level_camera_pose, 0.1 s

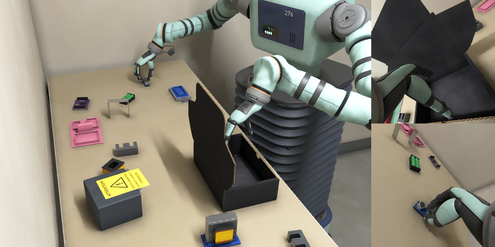R -170 721 1542, 0 100 0, -94 0 -33, 13, tips 13 25 104, 18 50 106, 4 50 106. L 136 622 942, 0 100 0, 76 0 65, 81, tips 13 10 103, 18 -89 104, 3 -89 105. Base. Camera 1542, 0 52 86, 100 1 0
R457680636500600500406500467013t500500500i500500500m500500500 L534655486500600500576500565081t500500500i500500500m500500500 B500500500

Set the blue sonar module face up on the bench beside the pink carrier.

R457680636500600500406500467000t500501500i500496500m500496500
